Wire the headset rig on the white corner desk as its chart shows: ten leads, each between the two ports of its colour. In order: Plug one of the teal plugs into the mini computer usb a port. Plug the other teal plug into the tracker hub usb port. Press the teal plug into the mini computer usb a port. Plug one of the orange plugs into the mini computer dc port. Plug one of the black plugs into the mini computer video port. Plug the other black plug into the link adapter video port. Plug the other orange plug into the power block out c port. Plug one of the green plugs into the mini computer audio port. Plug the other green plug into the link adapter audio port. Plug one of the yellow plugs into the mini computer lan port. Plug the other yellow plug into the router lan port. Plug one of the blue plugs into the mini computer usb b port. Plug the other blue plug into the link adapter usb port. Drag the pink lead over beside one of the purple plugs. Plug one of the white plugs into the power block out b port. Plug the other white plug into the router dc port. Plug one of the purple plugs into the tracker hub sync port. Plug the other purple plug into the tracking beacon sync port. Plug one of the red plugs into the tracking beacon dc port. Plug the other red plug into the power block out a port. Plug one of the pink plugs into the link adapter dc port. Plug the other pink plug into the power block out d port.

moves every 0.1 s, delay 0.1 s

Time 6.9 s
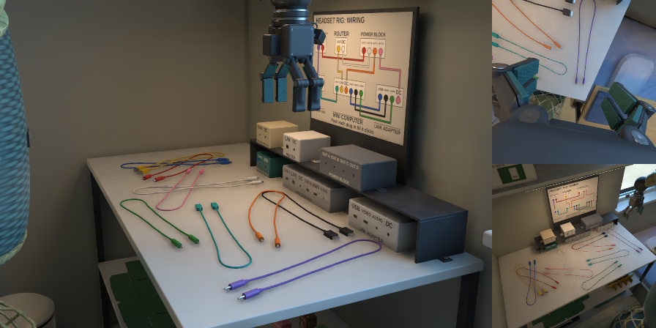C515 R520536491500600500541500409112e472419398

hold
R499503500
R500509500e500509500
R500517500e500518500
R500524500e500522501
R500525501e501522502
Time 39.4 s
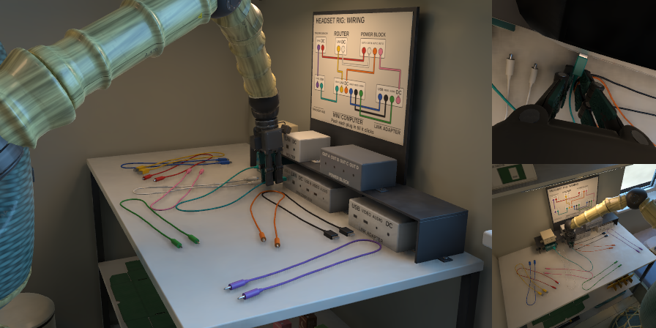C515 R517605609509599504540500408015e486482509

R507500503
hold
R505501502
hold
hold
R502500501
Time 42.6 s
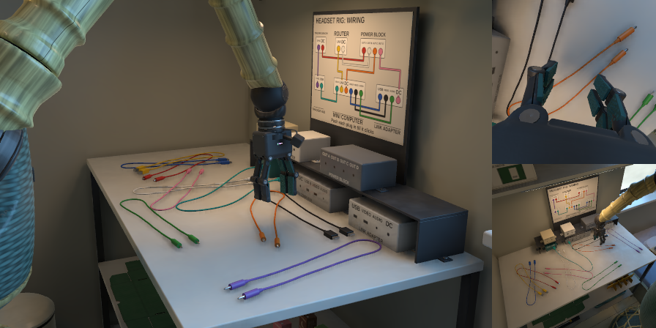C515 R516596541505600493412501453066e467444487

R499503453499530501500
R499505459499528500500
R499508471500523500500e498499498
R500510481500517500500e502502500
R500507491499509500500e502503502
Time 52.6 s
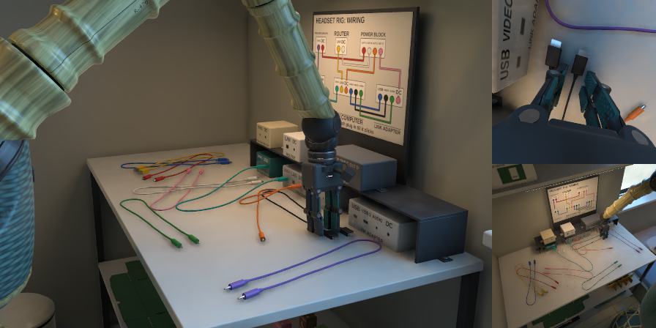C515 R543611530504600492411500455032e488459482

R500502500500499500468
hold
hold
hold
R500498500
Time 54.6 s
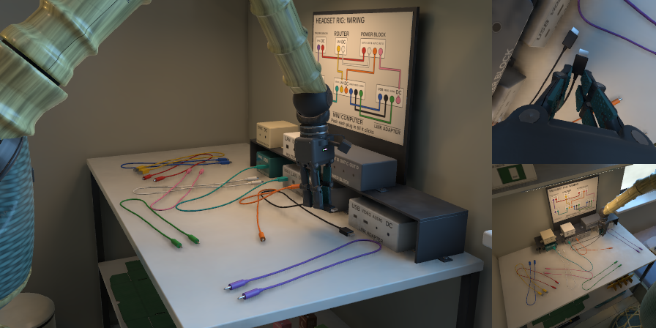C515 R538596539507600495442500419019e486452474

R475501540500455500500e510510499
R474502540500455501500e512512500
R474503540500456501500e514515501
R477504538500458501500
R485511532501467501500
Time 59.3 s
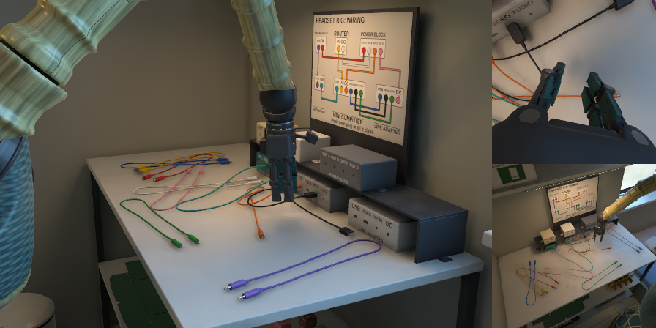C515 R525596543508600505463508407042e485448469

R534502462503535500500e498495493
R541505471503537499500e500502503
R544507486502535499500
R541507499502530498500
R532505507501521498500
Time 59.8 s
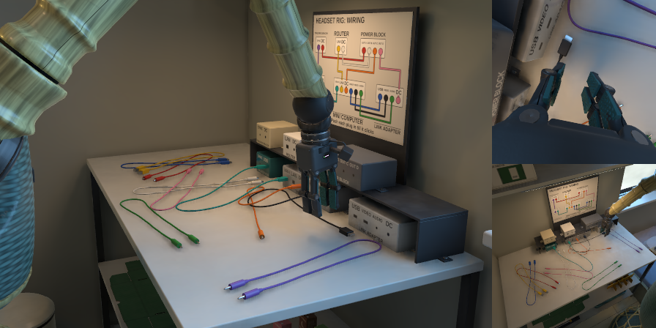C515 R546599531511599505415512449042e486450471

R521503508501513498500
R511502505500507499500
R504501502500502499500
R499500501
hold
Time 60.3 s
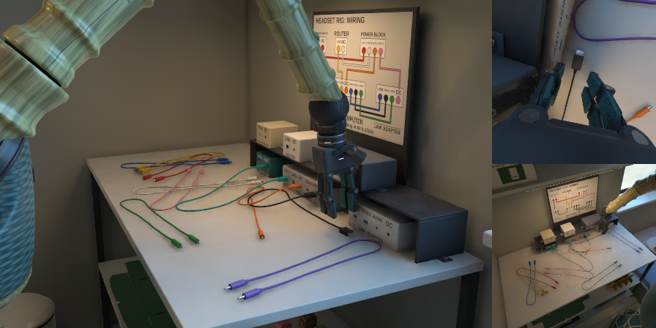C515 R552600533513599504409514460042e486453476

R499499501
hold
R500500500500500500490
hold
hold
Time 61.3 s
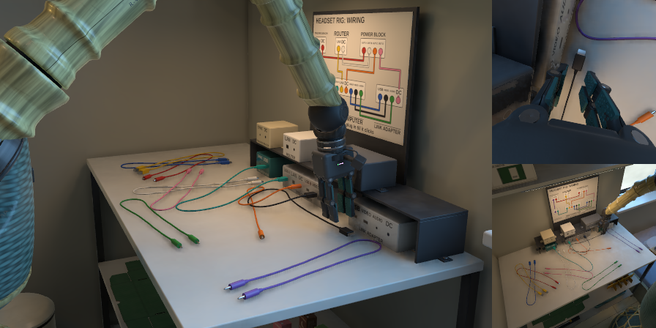C515 R552606534513599504411514456032e489457477

R501515500500499500500
R499510501
R499506501
hold
hold
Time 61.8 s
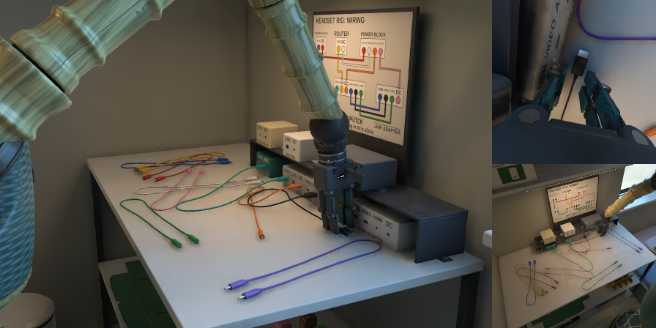C515 R552610534513599505412514455032e491460479

R500502500500500500468
hold
hold
hold
hold
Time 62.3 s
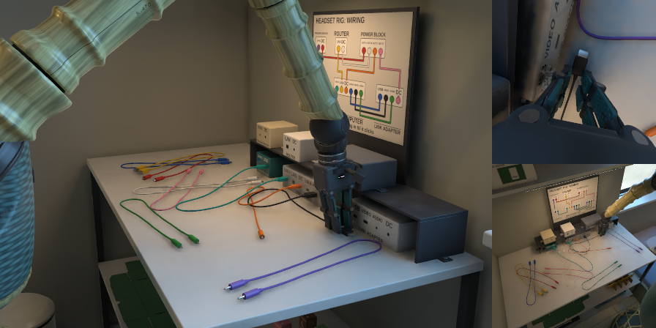C515 R552611534513599505411514455019e491460479

hold
R499500503
R496497508
R493496512
R491496516
R492494516
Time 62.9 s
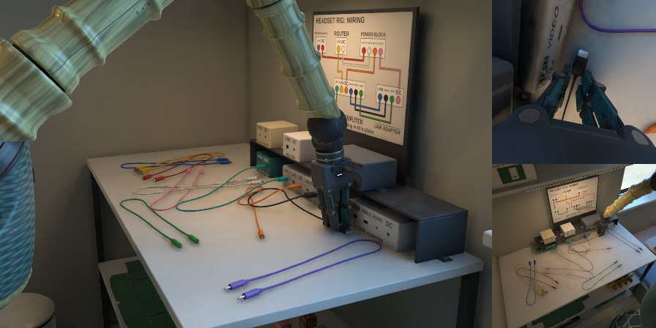C515 R551610538513599505412514455019e489460482

R495488511
R498487505
R499492502
hold
hold
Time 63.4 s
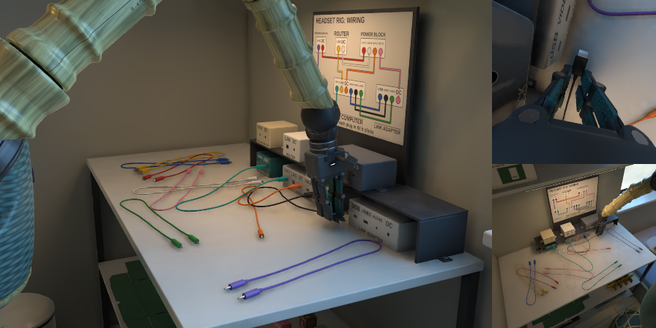C515 R549605542513599505412514455019e486458483

hold
hold
R500486500500497500500e500493489
R500475498500491500500e501487478
R497476491499478502500e511490463
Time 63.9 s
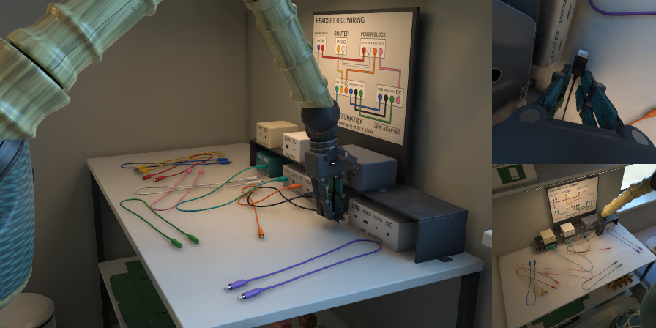C515 R549602542513599505413514452019e486455479

R495486484498465503500e522498451
R496496477497457504500e528505445
R495499473496455504500e528510445
R493500471496455503500e525512447
R492502470496455502500e520512452
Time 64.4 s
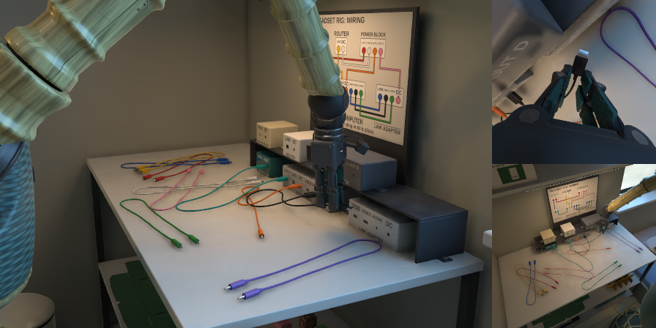C515 R546596531504600506465507407019e499457451

R493503470496456501500e516512457
R494504472496459501500e513512464
R499510479496468500500e512513477
R504516488497477500500
R511516499498488500500
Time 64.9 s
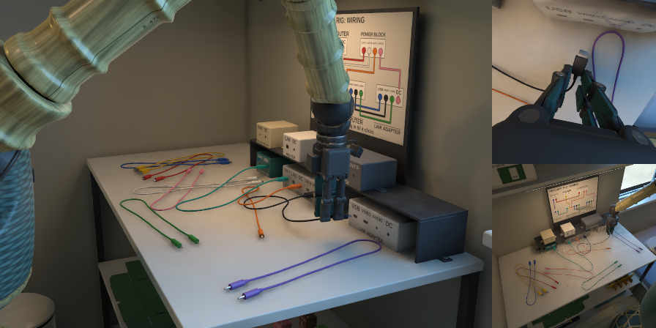C515 R545600518500600501535501406019e507464435

R515511505
R509505504
R502501502
hold
R500499501
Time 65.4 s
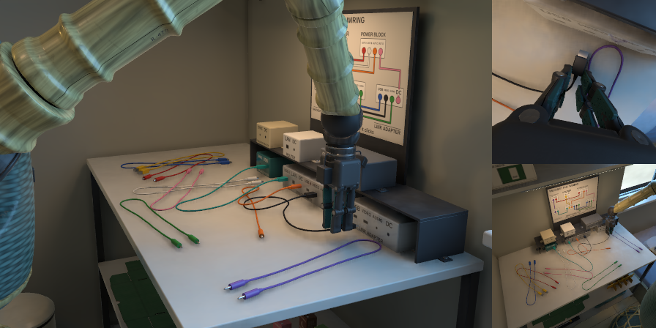C515 R549604518500600500541500409019e509467437

R501499502
R505498504
R510498506501499499500
R512498507
R510499505
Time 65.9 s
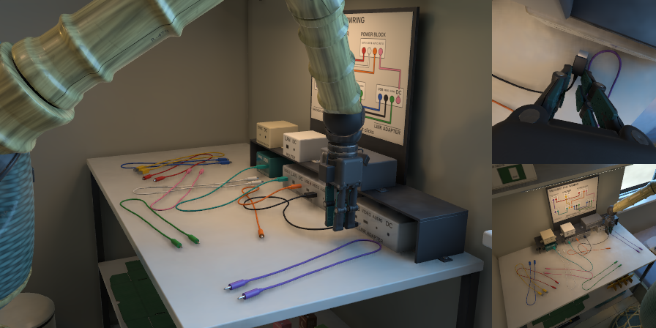C515 R552603521501600501541500409019e510469439

R508499504
R506500503
hold
hold
R501499500e500500497
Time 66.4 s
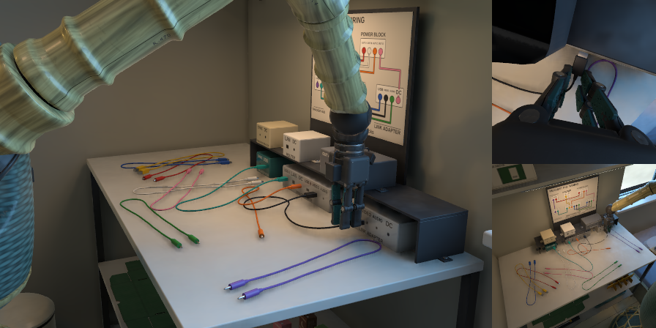C515 R555603522500600500541500409019e511470439

R499499500e500499496
R501498500
R503498501
R504499501
hold
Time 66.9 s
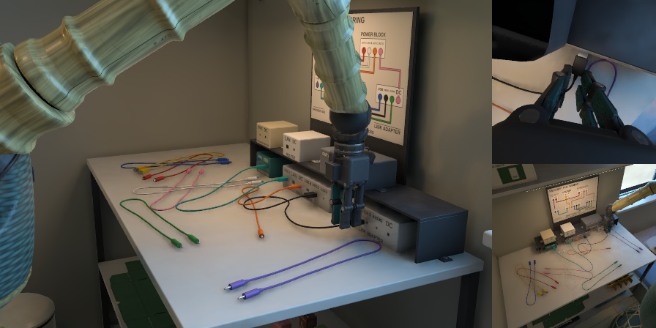C515 R555603522500600500541500409019e511470438

hold
R501500500
R499501499
R501502500
R503502501
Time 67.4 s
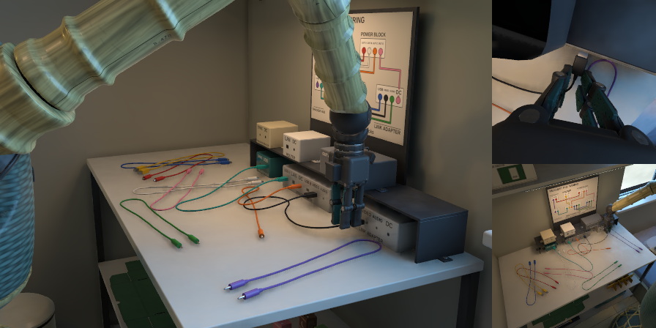C515 R555603521501600501541500409019e511470438

R503501502
R502502502
hold
R501501502
R502501502
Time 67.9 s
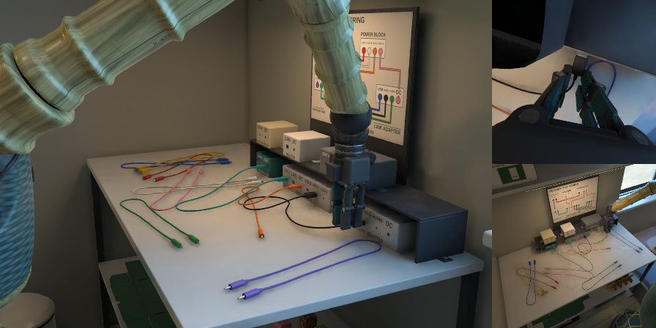C515 R555603522501600501541500409019e511470439

R504501503
R506500504
R508500505
R510500505
hold
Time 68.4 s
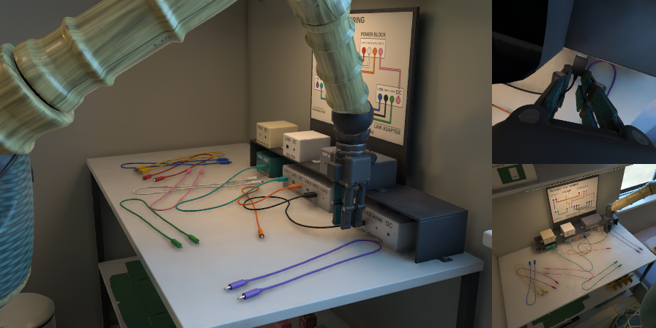C515 R556603522499600499541500409019e512471440

hold
R508499505
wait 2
R509499506
R510499506
hold
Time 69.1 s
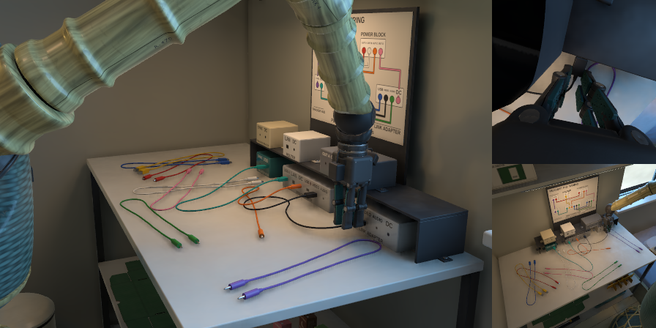C515 R557603522499600500541500409019e512472440

hold
hold
R502499501
R499499500
hold
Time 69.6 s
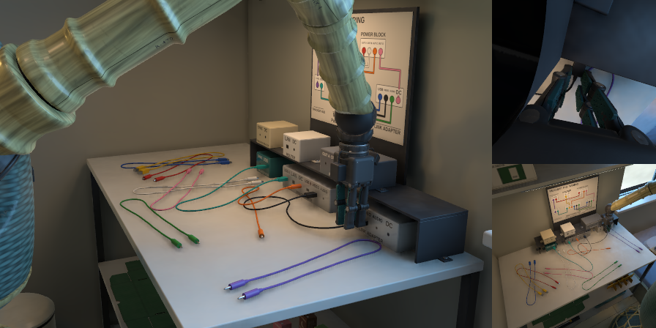C515 R557603522501600500541500409019e511471440

hold
R499498501500500500510
hold
R499499500
hold
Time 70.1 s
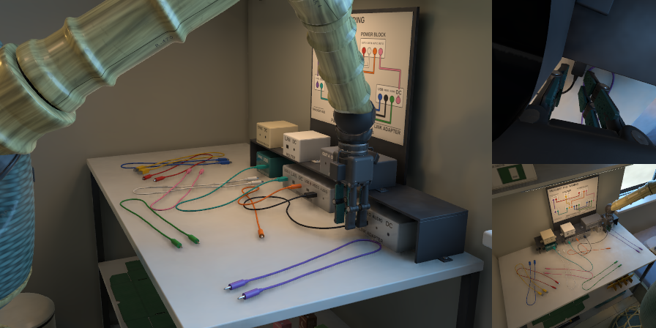C515 R557603523501600500541500409029e511471440

R499499500
R495490499500502500500
R489482499500505500537e492487494
R479484501500516500500e486480502
R470492505500528500500e480474517
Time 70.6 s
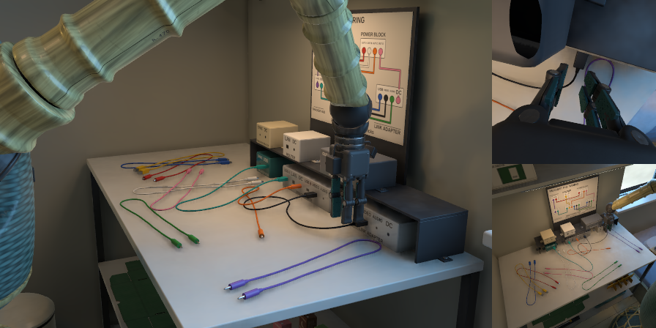C515 R552598522501600501530501405053e508465439

R464497507500536500500e475470527
R461497508500540500500e470469533
R460497507500541500500e467471536
R460497508499541500500e465473537
R460498508499541500500e464475538
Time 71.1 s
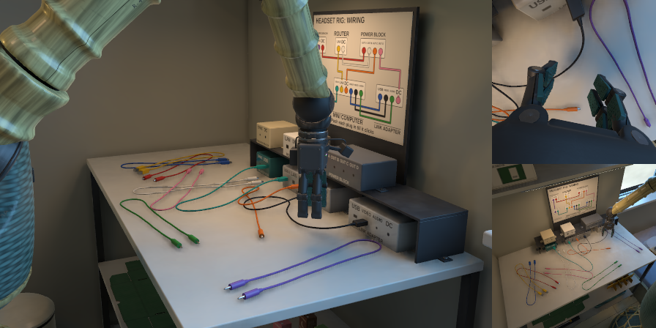C515 R532597526502600500459500409066e491449457

R460498508500541500500
R461499507500541500500
R463501508500540500500
R469503507500537500500e468491531
R475506505500533501500e476496525
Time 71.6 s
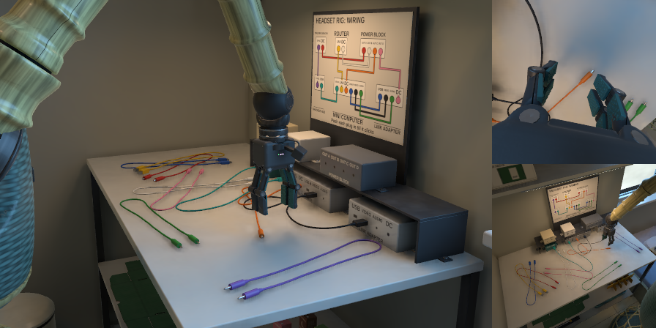C515 R512597529502600498408501462066e470440477

R484508503501526501500e485500520
R491509502500518500500e493502516
R497506501500509500500e498503508
hold
hold
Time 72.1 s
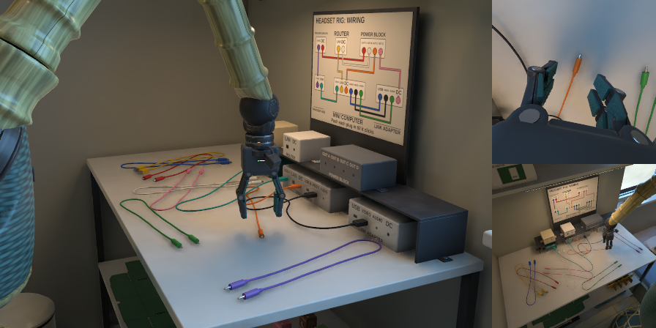C515 R507601530500600498401500490066e465441484

hold
R498511500500501500460
R498521500500501500460
R499523500500501500460
R500519500500501500474
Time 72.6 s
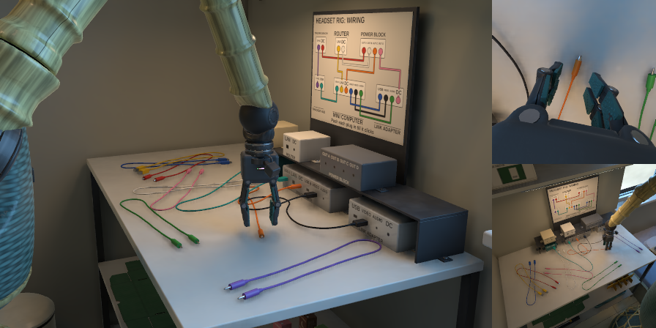C515 R507607530500600498400500491026e468444488

R499513499
R499508499
R500503500
R500502501
hold
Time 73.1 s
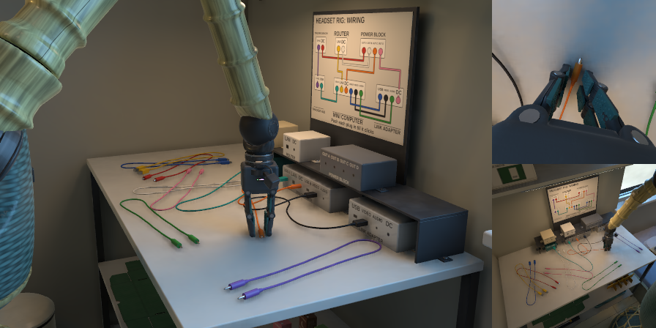C515 R506611530500600498400500492024e469447490

hold
R500501501500500500476
hold
hold
hold
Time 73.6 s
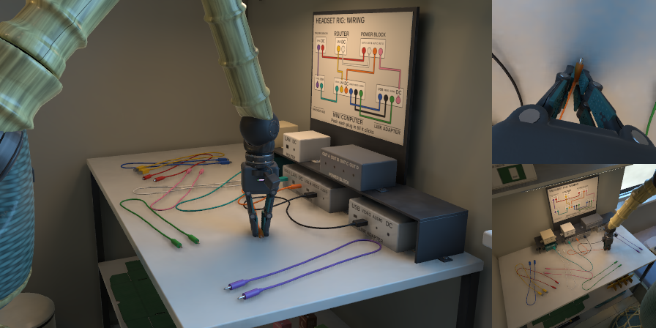C515 R507611530500600499400500491010e470447489

hold
R500501499
R500494499
R500483500
R500471501500495500500e490483484
R500465500499488500500e492480476
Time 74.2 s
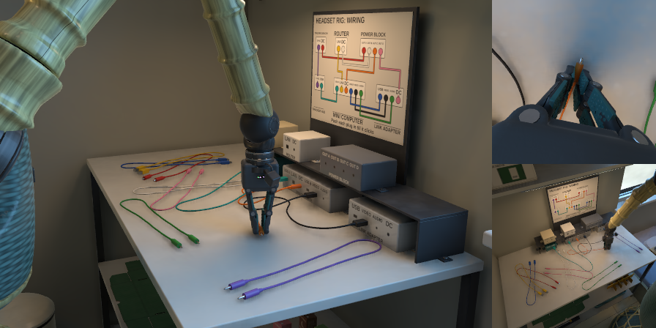C515 R507607530500600499400500491010e467443486

R505467501500478500500
R513475504500466500500
R519481506500459501500
R522483507499458501500e530506463
R524483507500457500500
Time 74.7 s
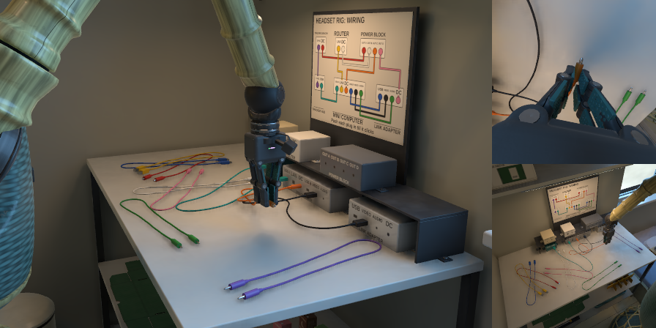C515 R513592532501600499421500439010e475440469

R525483507500457500500
R525484506500458500500
R524484506500458500500e531518466
R524484507500458501500e532521467
R525484507500458501500e528521472
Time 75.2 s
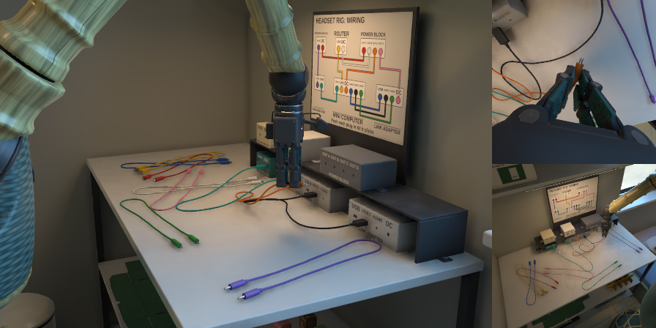C515 R526583536501600499489500401010e491448450

R523490507500463500500e524521480
R521498508500472500500
R520503508500482500500
R519505508
R514504506
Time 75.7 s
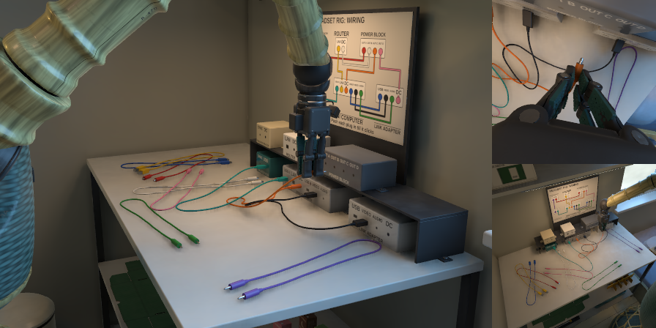C515 R538580540500600500540500408010e501458446

R506502503
R500500502500499499500
hold
hold
hold
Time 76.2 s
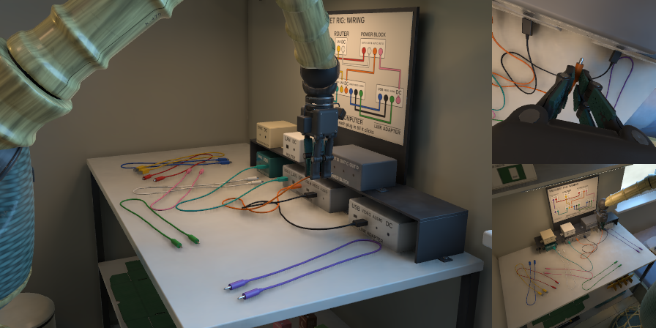C515 R541581541501600500541499409010e502459448

R507499503501501500500
R514498506
R514499506
R511500505e506508501
R508500503e505507500
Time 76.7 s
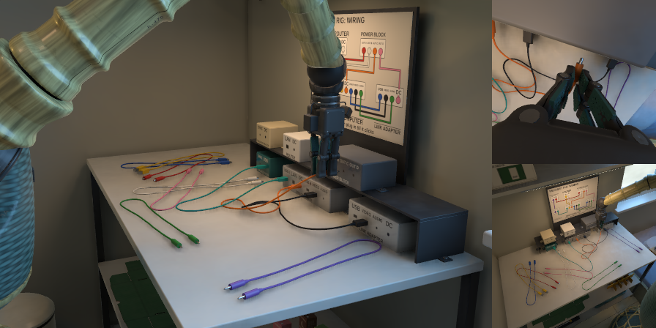C515 R546581543500600500540500408010e504462449

R507499502e503504501
R506500502e502503502
R507499503e501502503
R508499503
R509499503
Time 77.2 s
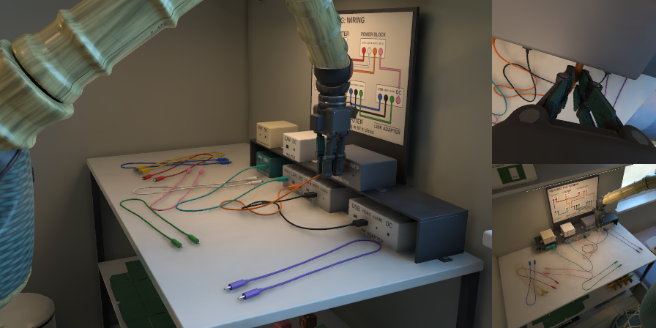C515 R549581544500600500540500409010e505464450

hold
hold
hold
R501499500
R499499499
hold
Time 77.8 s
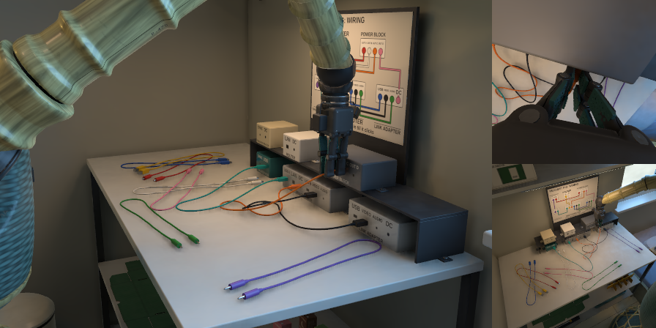C515 R550581545500600501540500409010e505464450

hold
R499499499500500500511
hold
hold
hold
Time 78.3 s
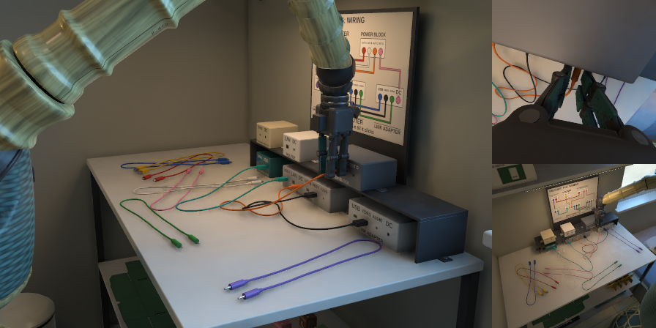C515 R550581544500600501541501409022e505464449

R498499501
R493491500500502500500
R485484497500504500540
R471490493500511499540
R459502490500519499540e478474501
